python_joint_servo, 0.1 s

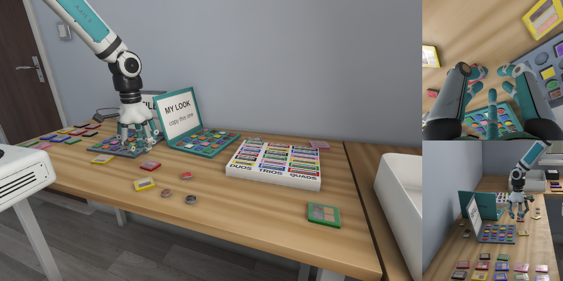R joints 22 10 133 1 37 -22, 410 -141 52, 1 1 -100, 100 -2 1, 40, tips 0 -28 147, 26 -8 147, 16 23 147, -16 22 146, -27 -8 146. Torso joints 531. Base. Camera -115 -586 333, 86 33 -38, 34 -94 -4
arm.servo_j([0.391, 0.169, 2.315, 0.016, 0.654, -0.380])
arm.gripper.move(0.040)
arm.move_thumb(0.000, -0.028, 0.147)
arm.move_index(0.026, -0.008, 0.147)
arm.move_middle(0.016, 0.023, 0.147)
arm.move_ring(-0.016, 0.022, 0.146)
arm.move_little(-0.027, -0.008, 0.146)
torso.move(0.531)
base.move(0.000, 0.000, 0.000)

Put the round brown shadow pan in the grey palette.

arm.servo_j([0.556, 0.140, 2.356, 0.001, 0.640, -0.527])
arm.move_thumb(0.000, -0.029, 0.147)
arm.move_middle(0.017, 0.023, 0.147)
arm.move_ring(-0.016, 0.023, 0.147)
arm.move_little(-0.026, -0.008, 0.146)
